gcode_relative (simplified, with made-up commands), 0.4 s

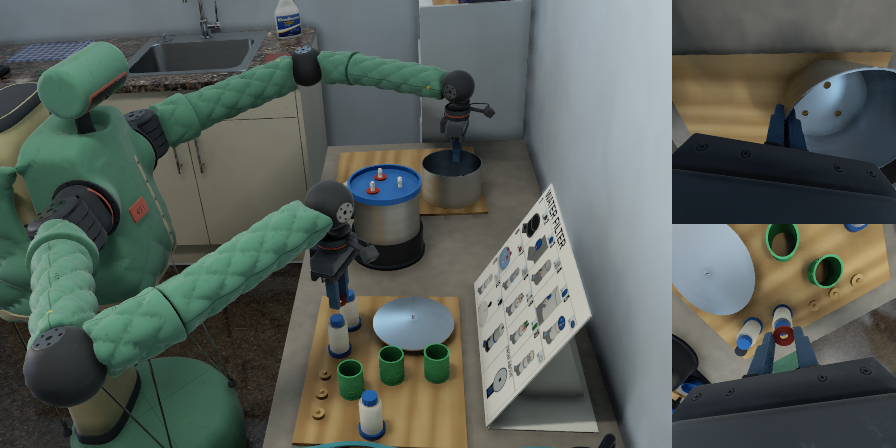R 677 -390 157, 0 0 -100, -36 -93 0, 27. L 947 324 86, 0 0 -100, -22 -97 0, 3. Base. Camera 832 -1430 984, -12 84 -53, 99 9 -8

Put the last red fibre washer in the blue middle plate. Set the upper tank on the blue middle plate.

T1 G91 G1 X33.0 Y105.9 Z33.6 A-0.1 B0.2 C0.0 S23.4
T2 G91 G1 X0.0 Y0.4 Z-0.1 A0.0 B0.0 C0.0 S0.0
M100 (base) -0.1 0.0 0.0
